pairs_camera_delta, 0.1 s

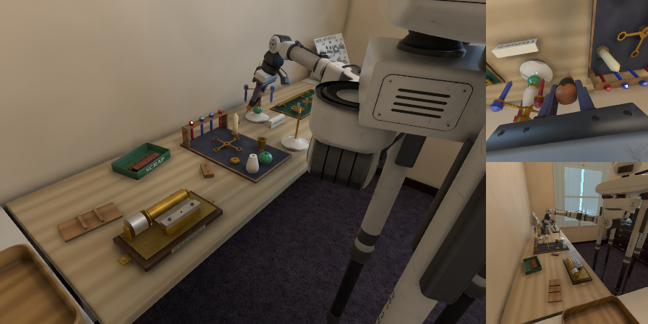R 56 -264 1163, -34 66 67, -56 43 -71, 32. Base. Camera 1348, 5 -84 -54

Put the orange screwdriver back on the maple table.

position x=+22 y=+23 z=-4 rotation rx=-1.9 ry=+0.8 rz=-2.3 grip=-3 | base forward=+0 left=+0 turn_left=+0.0
